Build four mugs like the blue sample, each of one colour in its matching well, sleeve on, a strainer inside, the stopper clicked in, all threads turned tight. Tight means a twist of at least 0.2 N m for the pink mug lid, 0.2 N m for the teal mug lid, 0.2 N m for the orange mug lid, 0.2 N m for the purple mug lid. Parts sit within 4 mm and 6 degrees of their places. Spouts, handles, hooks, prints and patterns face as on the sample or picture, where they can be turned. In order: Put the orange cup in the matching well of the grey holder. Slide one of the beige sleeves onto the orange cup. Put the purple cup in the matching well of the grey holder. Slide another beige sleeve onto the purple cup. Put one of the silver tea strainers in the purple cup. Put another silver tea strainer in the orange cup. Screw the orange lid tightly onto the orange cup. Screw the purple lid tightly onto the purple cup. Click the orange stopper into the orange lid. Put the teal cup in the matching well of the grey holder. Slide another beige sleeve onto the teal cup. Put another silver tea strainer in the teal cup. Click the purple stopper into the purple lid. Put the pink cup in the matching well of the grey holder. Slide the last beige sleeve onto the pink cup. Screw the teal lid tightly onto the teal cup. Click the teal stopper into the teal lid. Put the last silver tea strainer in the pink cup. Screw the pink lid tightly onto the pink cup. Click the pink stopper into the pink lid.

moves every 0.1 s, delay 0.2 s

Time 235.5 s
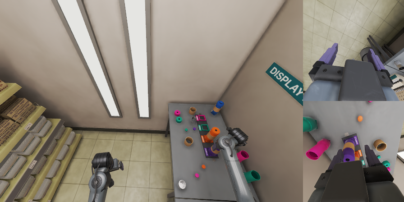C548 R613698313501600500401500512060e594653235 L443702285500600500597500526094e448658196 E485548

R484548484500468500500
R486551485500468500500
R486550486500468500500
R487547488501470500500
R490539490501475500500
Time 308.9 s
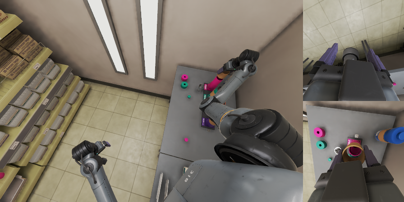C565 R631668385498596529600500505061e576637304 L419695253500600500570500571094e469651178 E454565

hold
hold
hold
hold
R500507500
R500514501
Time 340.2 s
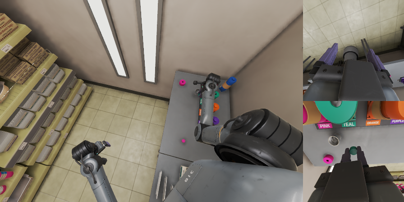C565 R597698357500600500494500400023e566646271 L418690252500600500570500571094e467646177 E454565

R537470497499465500500
R539483496499467500500
R537496497500470500500
R526504498500477500500
R513507499500486500500
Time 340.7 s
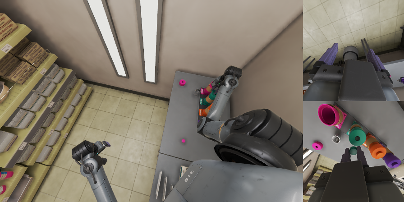C565 R617682355500600500556500417023e570644278 L418690252500600500570500571094e467646177 E454565

R505505500500493499500
hold
R500500500500500500500
hold
hold
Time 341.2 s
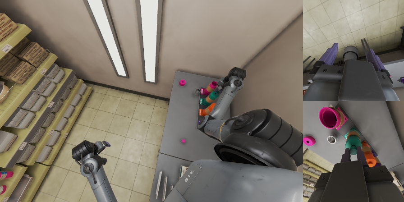C565 R622684355500600500571500429023e573643281 L418690252500600500570500571094e467646177 E454565

R500503500
R500507499
R500508499
R500508500
R500507500
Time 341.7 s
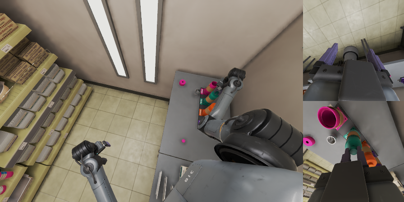C565 R622686354500600500571500429023e572643281 L418690252500600500570500571094e467646177 E454565

R500507500
R500508500
R500509500
R499512499
R499514497
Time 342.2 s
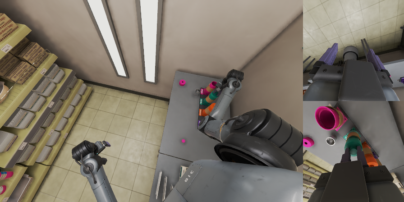C566 R624695355500600500571500430023e575649280 L420696251500600500569500572094e470652176 E454565

R498514496
R498513496
R498508495
R498503495
R498499496
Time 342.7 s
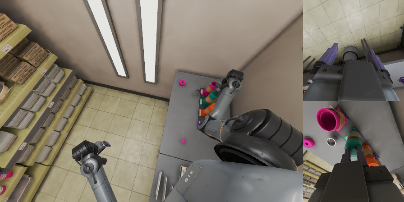C566 R625695355500600501571500430023e575649279 L420696251500600500569500572094e470652176 E454565

R500495499
hold
hold
hold
hold
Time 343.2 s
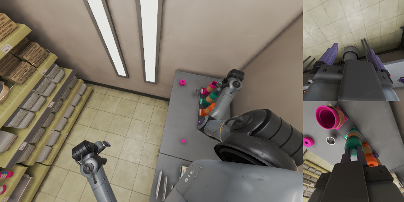C565 R622688355499600500571501429023e572643280 L418689252500600500570500571094e467646177 E454565

R500501500
R500503500500500500518
hold
R500501500
R500500500
hold
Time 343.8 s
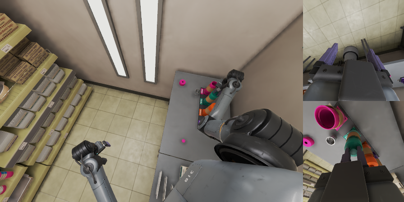C565 R622689354499600500571501429023e572643280 L418690252500600500570500572094e467646177 E454565

hold
R500499500
R500492501500497499500
R498485504501493498519
R492480511503489497500
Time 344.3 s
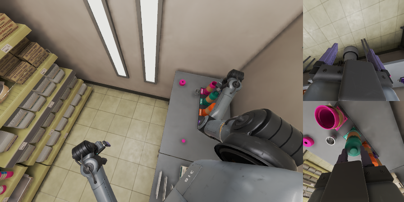C565 R622688354499600500571500430041e572643280 L418690252500600500570500571094e467646177 E454565

R485480518505486496500
R477490527505483497500
R472505531504482498500
R475522528502481499500
R480536522500481500500
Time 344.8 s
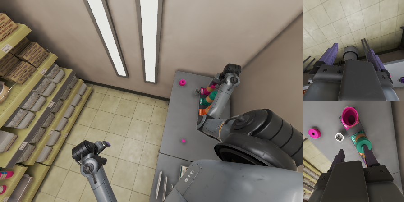C565 R614681364504600508587500450060e570643282 L418690252500600500570500572094e467646177 E454565

R484544517499481501500
R486547514498481501500
R488546511496482501500
R490542509495484501500e518489519
R494531506495488501500
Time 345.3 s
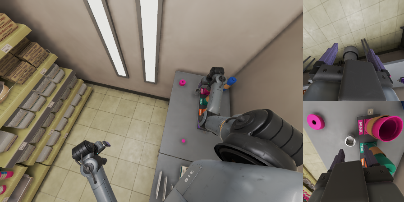C565 R604702375501600506599500484060e573641286 L418690252500600500570500571094e467646177 E454565

R498519502497493500500
R499509500499497500500
hold
R500500500
hold
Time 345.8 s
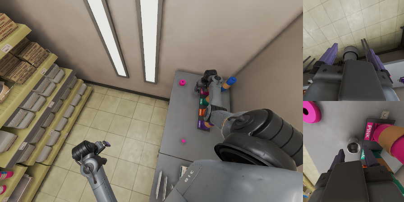C565 R602714377500600500600500500060e579636294 L418690252500600500570500572094e467646177 E454565

hold
hold
R500500501
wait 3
R499507500
R500512500
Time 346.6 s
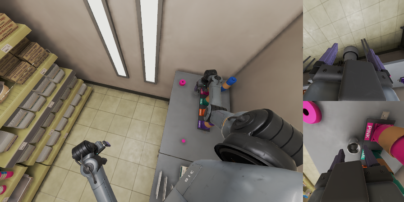C565 R602714377500600500600500500060e579636294 L418690252500600500570500571094e467646177 E454565

R500513499
R500511500
R500507500
hold
hold
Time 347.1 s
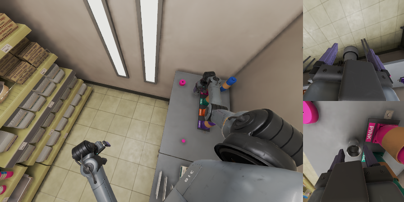C565 R602719377500600500600500500060e580635295 L418690252500600500570500571094e467646177 E454565

R500500500500500500481
hold
hold
hold
hold
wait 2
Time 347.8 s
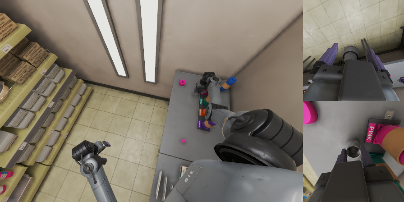C565 R602720377500600500600500500045e581635296 L418690252500600500570500572094e467646177 E454565

hold
R500493501502500500500
R501484502505500500500
R505473503509500500500
R509463504512500500500
R512456504510500500500
R514452504507499500500
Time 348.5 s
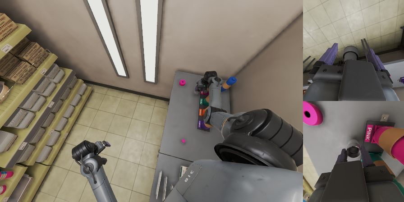C565 R603713378500600508600500500044e579638290 L418690252500600500570500572094e467646177 E454565

R515450504504499500500
R516451504501500500500
R517453504
R520456504
R527469504497500500500
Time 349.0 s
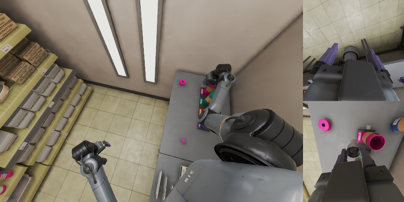C565 R610687380500598520600500500044e572639290 L418690252500600500570500571094e467646177 E454565

R533484504493500500500
R531499503490500500500
R525510502488500500500
R514514500490500500500
R506511499494500499500
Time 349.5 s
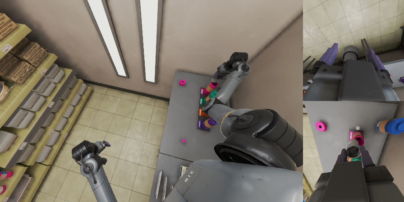C565 R625674382499599511600501500044e580631302 L418690252500600500570500571094e467646177 E454565

R501507499
R500502499499500500500
hold
hold
R501504500
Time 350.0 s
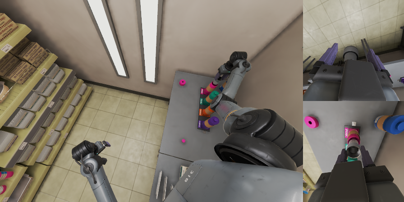C565 R629679382500600500600500500044e587627305 L418690252500600500570500571094e467646177 E454565

R501508500
R500512500
R500516500501500500500
R500519500
R500519500
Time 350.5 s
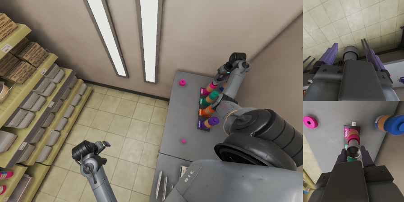C565 R629682382500600500600500500044e588627304 L418690252500600500570500571094e467646177 E454565

R500516500
R500513500
R500511500
R500508500
R500506500
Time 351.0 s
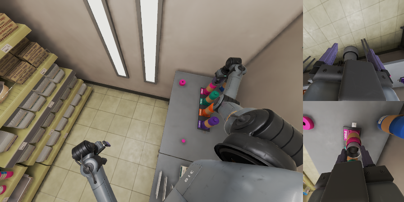C565 R629691382500600500600500500044e590627303 L418690252500600500570500572094e467646177 E454565

R500504500
R500502500
hold
hold
R500500500500500500516
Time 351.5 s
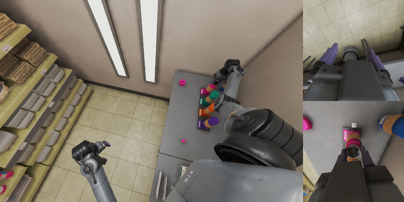C565 R629694382500600500600500500044e591627303 L418690252500600500570500571094e467646177 E454565

hold
hold
hold
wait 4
R499496500500498500500
R498490501500495500500
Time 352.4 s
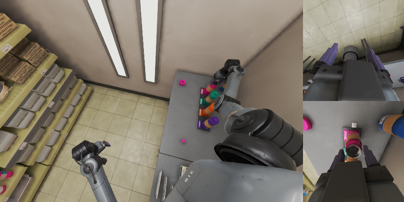C565 R629694382500600500600500500060e591627303 L418690252500600500570500571094e467646177 E454565

R492485504500491500514
R484484508500486500500
R473487513500483500500
R463492518500481500500
R456497520499480500500
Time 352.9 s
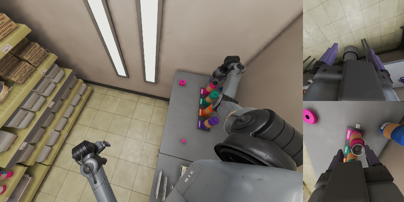C565 R624688384500600501599500517074e589627304 L418690252500600500570500571094e467646177 E454565

R454499521500479500500
R455498522500479500500
R455498521500479501500
R455498522500479501500
R454499521500479500500
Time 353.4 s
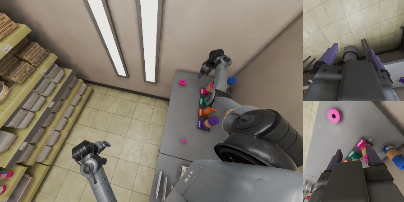C565 R600686396500600500584500554074e581625310 L418690252500600500570500572094e467646177 E454565

R456499520500480500500
R460501519500481501500
R470504515500484501500
R481507509501488500500
R490507504501492500500
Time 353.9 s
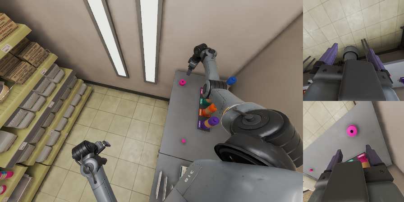C565 R577686407500600499558501581074e575617320 L418690252500600500570500572094e467646177 E454565

hold
hold
hold
R500501500
hold
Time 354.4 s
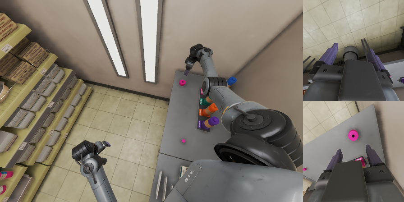C565 R573688408500600500550500587074e573614323 L418690252500600500570500571094e467646177 E454565

hold
R500501500 L500502500
R500506500e501503502 L500506500e500506500
R500513500e501511502 L500513500e500514500
R501519500e500518501 L501519500e500520500
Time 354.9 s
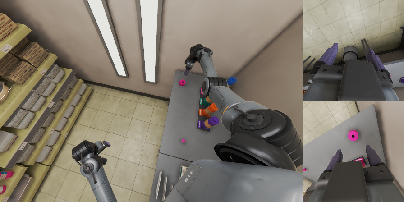C565 R573689408500600500550500587074e573614323 L418690252500600500570500571094e467646177 E454565

R500524500e499520501 L500524500e501521500
R500525500e499520501 L500526500e501521500
R500524500e500520501 L500524500e500520499
R500520500e500520500 L500519500e500520500
R500519500e499520500 L500518500e500520500
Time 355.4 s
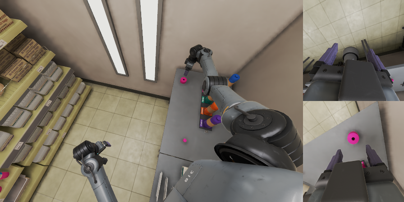C565 R575695411500600500549500587074e576617326 L421697253500600500569500572094e472651178 E454565

R500519500e499520500 L500519500e500520500
R500519500e500520500 L500520500e500520500
R500520500e500520500 L500520500e500520500
R500519500e500520500 L500519500e500520500
R500520500e500520500 L500519500e500520500
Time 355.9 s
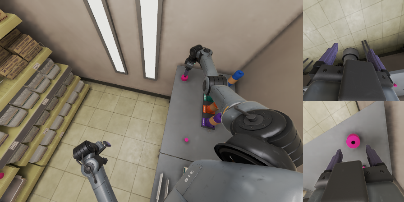C564 R579696407500600500551500586074e579618323 L422698253500600500571500571094e471652177 E454565

R500520500e500520500 L500519500e500520500
R500518500e500520500 L500518500e500520500
R500513500e500521499 L500513500e499520500
R500506500e499513499 L500506500e499512500
hold
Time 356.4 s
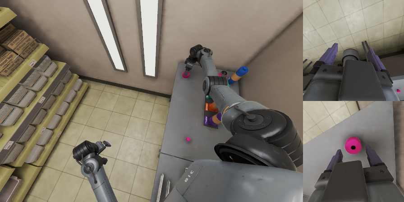C565 R576696411500600500549500587074e577619326 L422698253500600500569500572094e473652178 E454565

hold
hold
hold
R500506499 L500501500
R500511499
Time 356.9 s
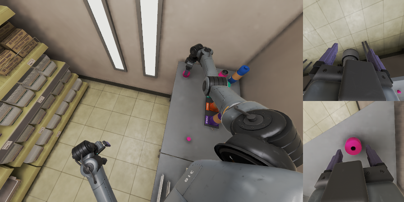C565 R580697411500600500550500587074e581622326 L425698254500600500569500572094e475655179 E454565

R500517499
R500520500
R500518500
R500512500
R500506500
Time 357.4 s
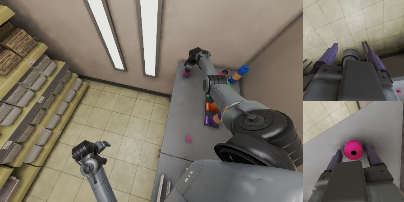C565 R580704411500600500550500587074e580620328 L425698254500600500569500572094e475655179 E454565

hold
hold
R500500500499500500481
hold
hold
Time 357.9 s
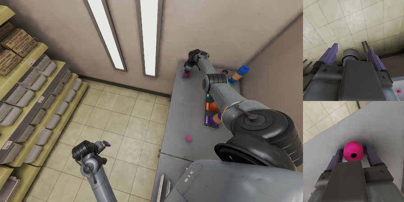C565 R580707411500600500550500587074e580619328 L425698254500600500569500572094e475655179 E454565

hold
hold
hold
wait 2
R500498500 L500498500
R500493500e501495498 L500493500e500493500
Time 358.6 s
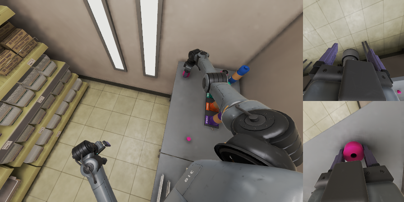C565 R580707411500600499550501587058e579618329 L425698254500600500569500572094e475655179 E454565

R500485500e500486499 L500485500e500484500
R500478500e501481498 L499478500e500479500
R500474500e502482497 L500474500e500479500
R500477499e501482498 L500477500e500480500
R500479499e501480499 L500479500e500480500
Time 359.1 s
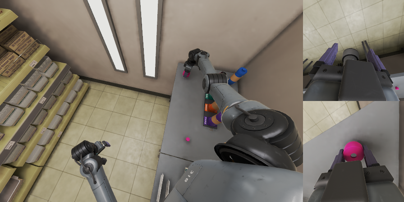C566 R578702407500600500551500586058e578617325 L422694252500600500570500571094e472653176 E454565

R499481500e500479500 L500481500e500480500
R500480501e500479500 L500480500e500480500
R500480500e500480500 L500481500e500480500
R500481500e501480500 L500481500e500480500
R500485500e500479501 L500485500e501480500
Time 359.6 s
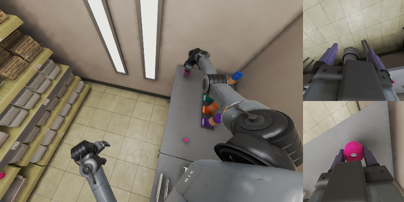C565 R575700409500600499550501586058e575616326 L419692253500600500570500571094e469651178 E454565

R500492500e499483502 L500492500e501485499
Re499492501
hold
hold
hold
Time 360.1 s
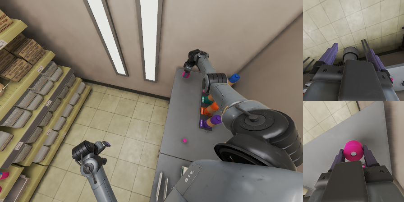C565 R575703410500600499549501587058e575615329 L421694253500600500569500572094e472651178 E454565

R502492499501495500496
R506485497501489500500
R517480492500483500500 L501500500
R528476488500478500500
R537476483500474500500
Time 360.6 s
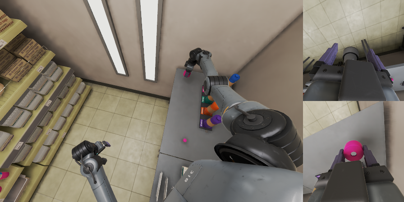C565 R577698409500600500539500592058e577617327 L421694253500600500569500572094e472651178 E454565

R542478480499472500500
R543479480499472500500
R543478480499472500500e520496495
R543478480499472500500e514500494
R542481479500472500505e509501494
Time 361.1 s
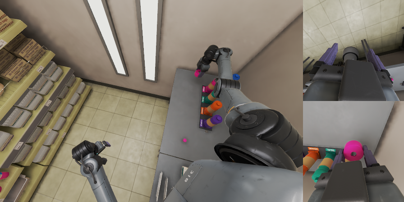C565 R598686400500600501490499600058e590618322 L421694253500600500569500572094e472651178 E454565

R544485479500472499500e504505493
R545490479499472499500e503506493
R541497480499473500500e510503491
R536502482499475500500e517500490
R526507488500481499500e515501489
